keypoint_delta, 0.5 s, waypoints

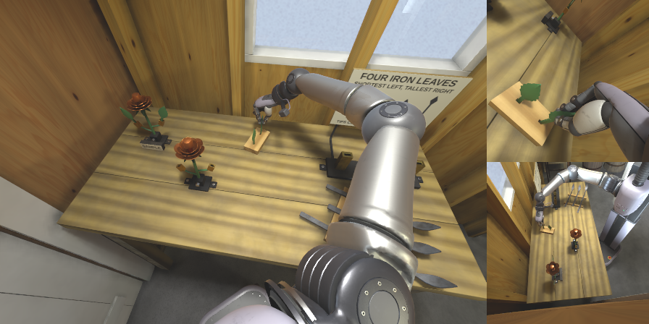R 65 498 566, 0 100 0, -88 0 48, 0, tips 12 31 104, 19 41 105, 5 44 105, -8 34 51. Base. Head -31 53. Camera 1443, 0 80 61, 100 0 0

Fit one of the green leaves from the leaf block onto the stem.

R465409485518498493523501501t502512496i499498498m500496498r500500498 B500500500
